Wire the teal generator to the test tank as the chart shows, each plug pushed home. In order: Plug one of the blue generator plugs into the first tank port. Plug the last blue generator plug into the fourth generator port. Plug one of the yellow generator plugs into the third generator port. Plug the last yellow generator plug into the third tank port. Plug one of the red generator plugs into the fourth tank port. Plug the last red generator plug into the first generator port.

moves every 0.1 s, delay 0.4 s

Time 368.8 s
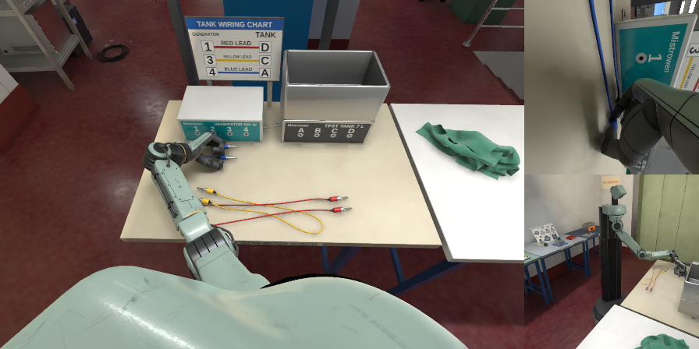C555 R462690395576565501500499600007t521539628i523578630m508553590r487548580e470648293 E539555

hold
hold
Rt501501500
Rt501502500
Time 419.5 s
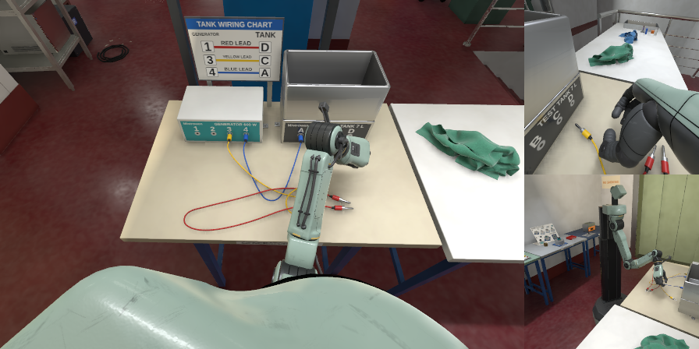C555 R560663381495587549600508497013t522534629i523579631m508552590r487548580e517662281 E539555

R497514509500509498500
R495521513500512497500
R494526516499514497500
R494527517499515497500
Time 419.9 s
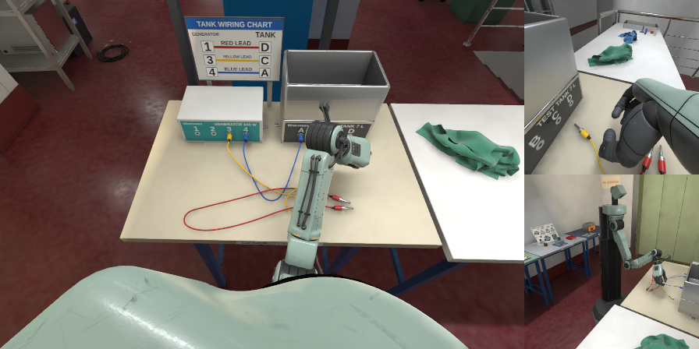C555 R560663380496587548600507496013t522534629i523579631m508552590r487548580e517662281 E539555

R494525516500515497500
R495520512500512497500
R496514508499508498500
R498506504
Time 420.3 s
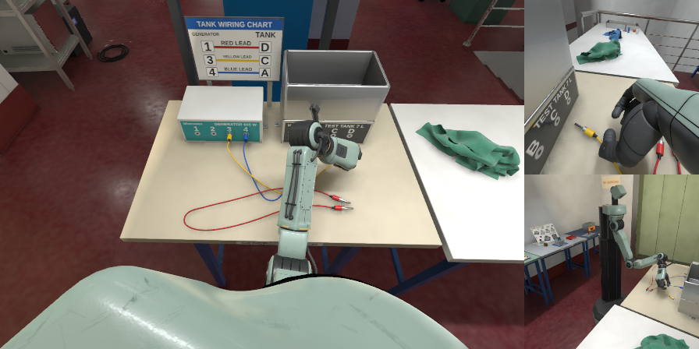C555 R558673386509588547597503476013t522534629i523579631m508552590r487548580e513661284 E539555

R500502501500501500500
hold
hold
R505505506500499500500
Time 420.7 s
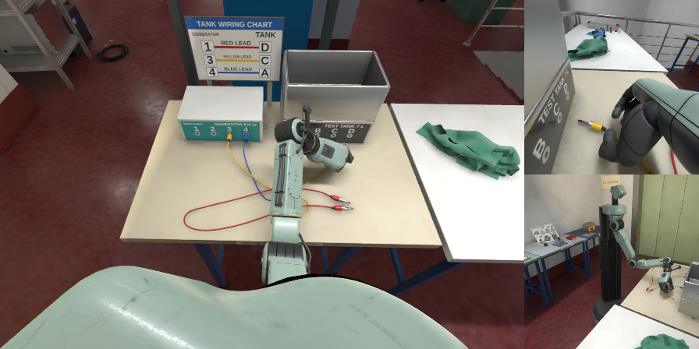C555 R557681391519588544592499461013t522534629i523579631m508552590r487548580e511657291 E539555

R510511511
R511513512500498501500
R509513509
R507512505
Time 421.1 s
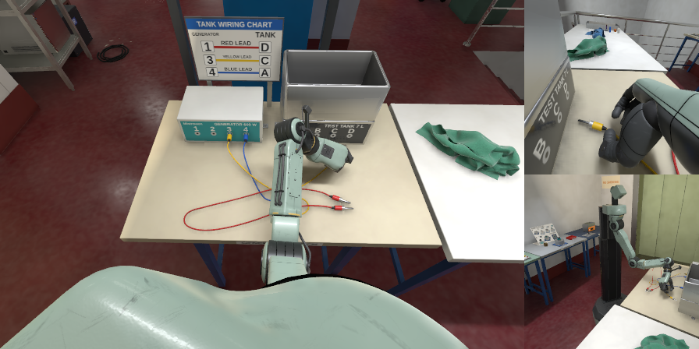C555 R557682392519587544592499461013t522534629i523579631m508552590r487548580e511657292 E539555

R504511503
R501511502501499500500
R500510501
R500506500
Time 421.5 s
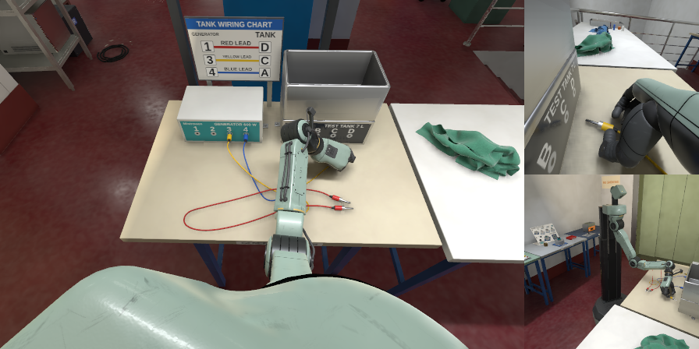C555 R561688396518588544593500463013t522534629i523579631m508552590r487548580e512655294 E539555

hold
hold
Ri500499500
Rt500504500i501495500
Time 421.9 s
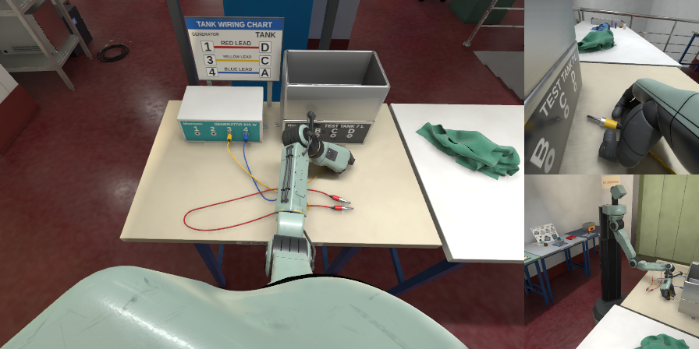C555 R562692397518587545593500463012t523534628i523579630m508552590r487548580e513655294 E539555

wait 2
Rt499502500i500496500
Ri500496501
Rt499502501i500496501
Rt499503501i500496501
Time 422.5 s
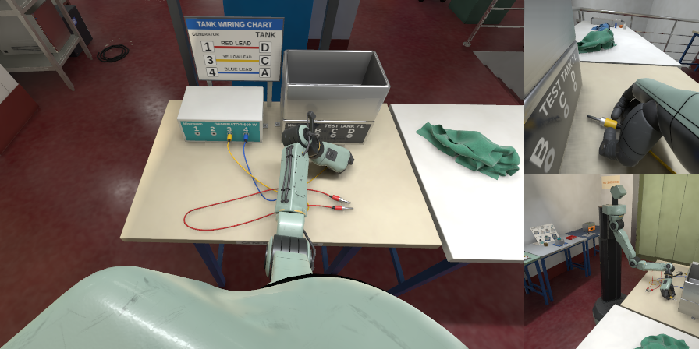C555 R562692397517587545593501463007t523537628i524575630m508552590r487548580e513655294 E539555

Rt499499500i500499500
Rt500506497i501493496m500500498r500500498
Rt501514492i503486491m500499496r500500496
Rt502519490i504482489
Rm500500496r500500496
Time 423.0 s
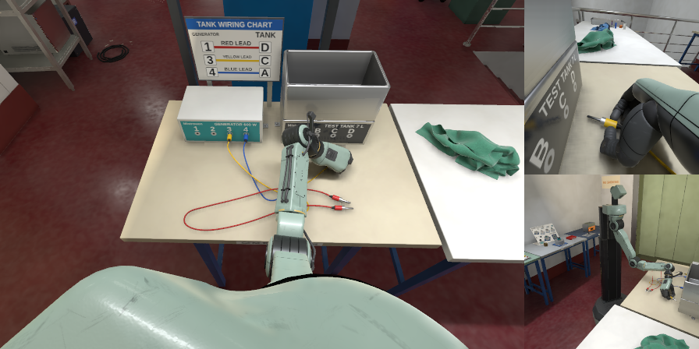C555 R562692397518587546593500463004t523539629i524571631m508552590r487548580e513655294 E539555

Rt502519491i504482490m500500496r500500497
Rm500500496r500500497
Rm500500496r500501497
Rm500500496r500501497
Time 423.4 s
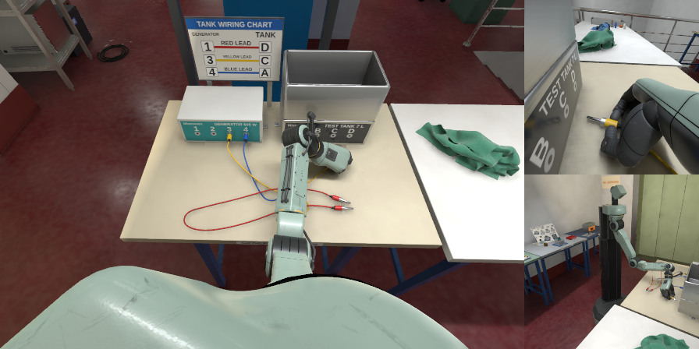C555 R562692397517587545593500463001t523540627i525568629m508551586r487548576e513655294 E539555

R500501499t502518492i503484491m500500496r500501497
R500495499t502515493i503486492r500501497
R500488498500498500500t501513495i502488494m500501498r500501497
R500484497500495501500t501509496i500491496m500501498
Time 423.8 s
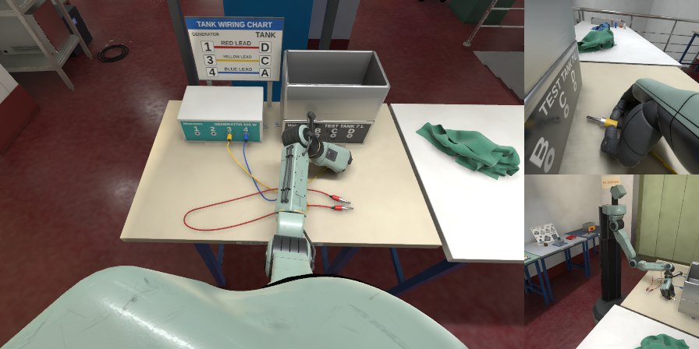C555 R562692397517587545593501463000t523540627i525568630m508552582r487549573e513655294 E539555

R501484495500492502500t501505498i500495498m500501498r500501498
R501486494500488502500t501504498i501496498m500501498r500502499
R501488494500485503500m500502499
R500490496501485503500i501496498
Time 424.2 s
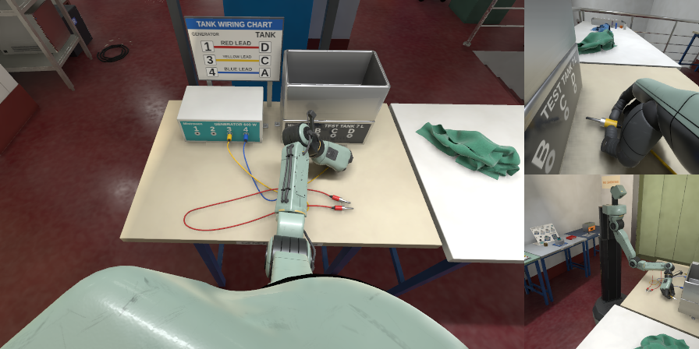C555 R562689397517587546594501465001t522540628i525568630m508552578r487550569e513656293 E539555

R501492499501487502500t501504499
R500496504500491502500
R500499508500495501500
R500501507r500499500
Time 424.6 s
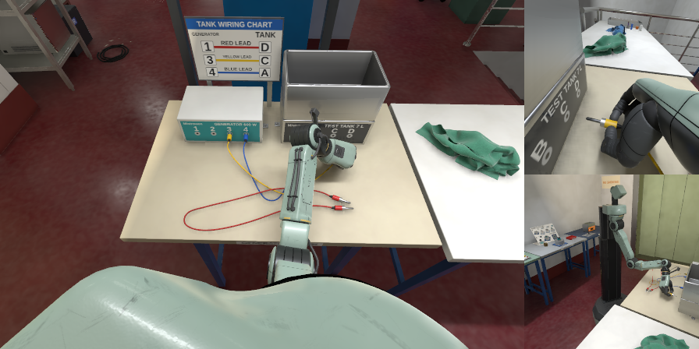C555 R562683394505588547598504481003t522539628i525569631m508554575r487552567e515659288 E539555

hold
Ri500497498
R500499499
hold
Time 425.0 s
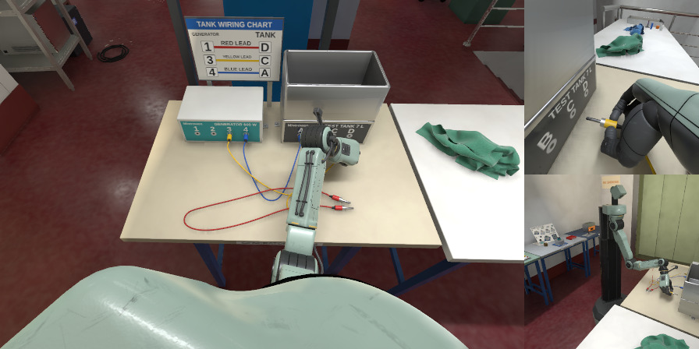C555 R561681396496588548600507496003t522539629i525569631m508555575r487552567e517659286 E539555

hold
R500500506501500501500t501507497i501494497m500499501r500500501
R501500511502501501500t502509496i502491496
R501500512
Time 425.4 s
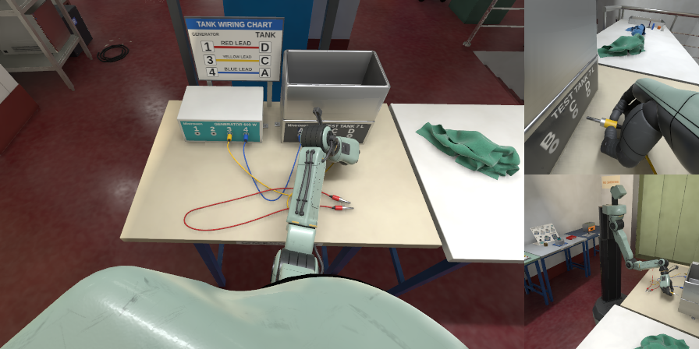C555 R561681397496588548600507496003t522539629i524569631m508555575r487551567e517659287 E539555

R500500511t502510496i502491496
R500499509t501510496i501491496
R500500507r500500499
R500500506
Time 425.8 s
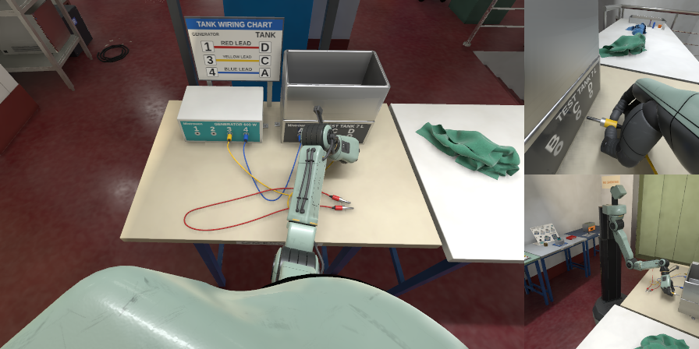C555 R562681399496587549600508496002t523540628i524569630m508554576r487551568e517658288 E539555

R500500506
R500500505
R500500504
R500499504
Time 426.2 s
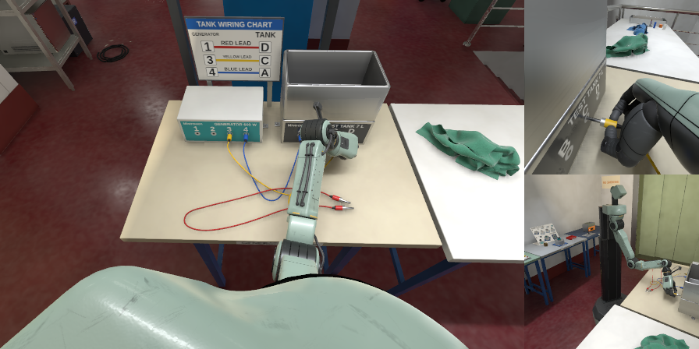C555 R562681403496587549600508495002t523540628i524569631m508554576r487552568e517656292 E539555

R500499504t502512495i502489494
R500500504t503514494i503487493
Rt503516492i503485491
Rt503517491i503483490
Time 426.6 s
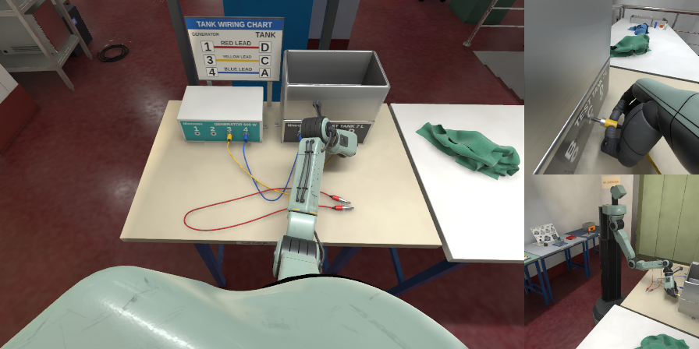C555 R562681405496587549600508495002t522540628i524569631m508554576r487551567e518655293 E539555

Rt503519490i502481489
Rt503520489i501480487
Ri502480488
Ri504481488
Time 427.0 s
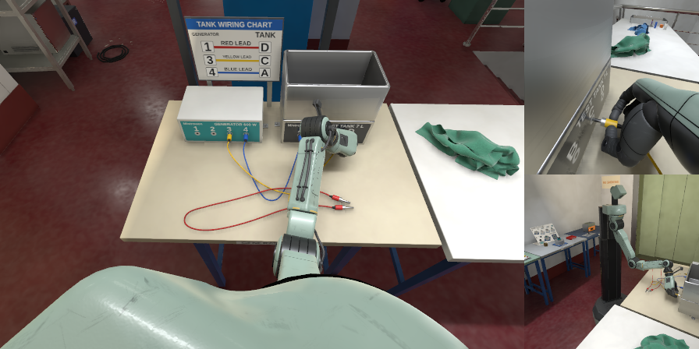C555 R562681406496587549600508495001t523541628i527569631m508554576r487551567e518655294 E539555

hold
R500500502
R500500503
R500499505
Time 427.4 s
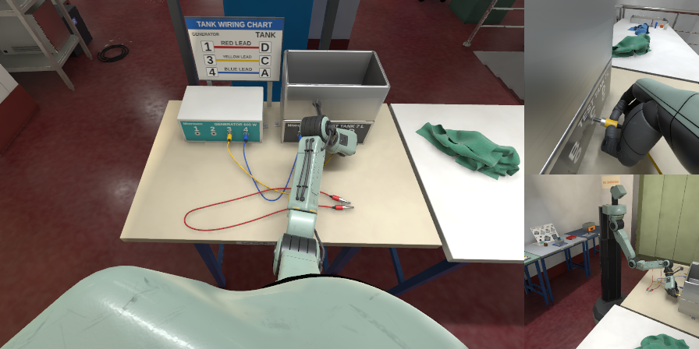C555 R562681406496587549600508495001t522541628i525568630m508554576r487551567e518655294 E539555

R501499506
R501500506
R500500507
R500500509
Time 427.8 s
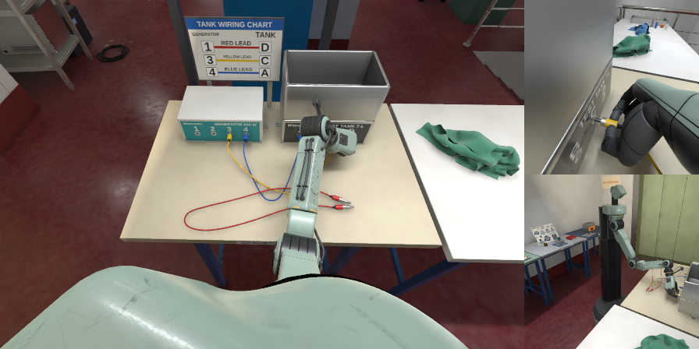C555 R561681407496587549600508495001t522541628i524568630m508554576r487551567e518655295 E539555

R500500510
R500500511t504520490
R500500512
R500500510
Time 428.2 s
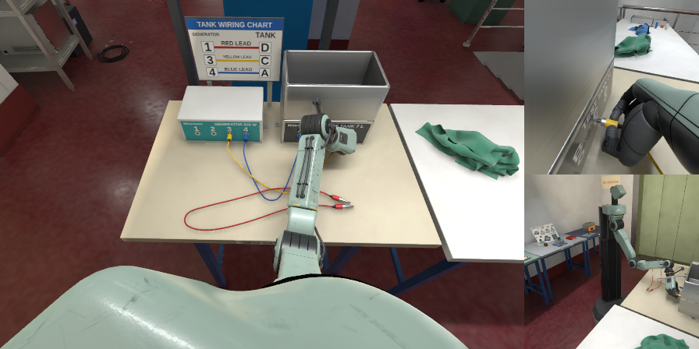C555 R562681409496587549600508495001t521541628i524568630m508554576r487551567e518654297 E539555

R500500509
R500500508
hold
hold
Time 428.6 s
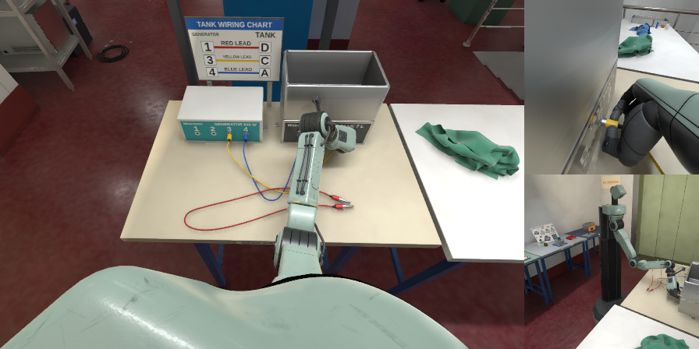C555 R562681411496587550600508495001t521541628i524568630m508554576r487551567e518652298 E539555

hold
R500500505
R500500502
R500501499
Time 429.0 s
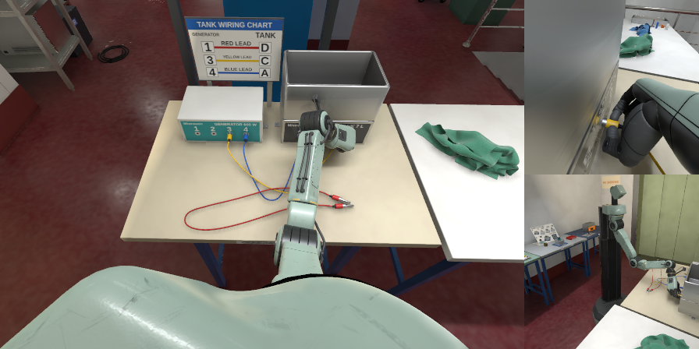C555 R562681412496587549600508495001t520541628i524569630m508554576r487551567e518652299 E539555

R500501497
R500500497
Rt503518491i504482490m500501499
Rt503520489i504481488
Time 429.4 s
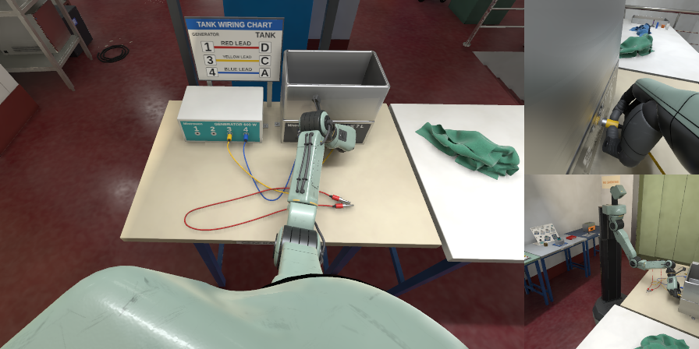C555 R561681411496587550600508495001t521541628i524568630m508554576r487551567e518652298 E539555

hold
hold
hold
hold
